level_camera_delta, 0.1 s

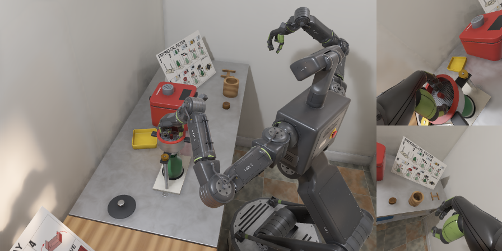R 441 705 1435, 1 100 -1, -58 1 82, 25, tips 15 27 124, 24 67 125, 6 67 125, -10 40 66, -21 39 59. L -65 817 904, -2 100 0, 85 2 -53, 40, tips 15 -20 124, 24 -76 125, 6 -74 125, -10 -40 64, -21 -39 57. Base. Camera 1049, 0 65 76, 100 0 0

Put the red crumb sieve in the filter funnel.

R500500500t500499500i500500500m500500500r500500500l500500500 L500500500500500500508t501506501i500500500m500495501r500500502l500500502
